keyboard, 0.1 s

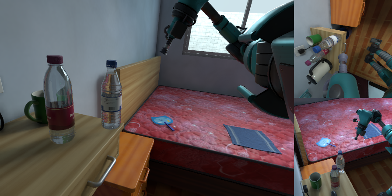R 50 26 477, -38 92 8, 92 37 9, 40. Camera 1074, 3 33 94, 100 -9 0

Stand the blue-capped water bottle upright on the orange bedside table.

> a15 s2 k1 q1
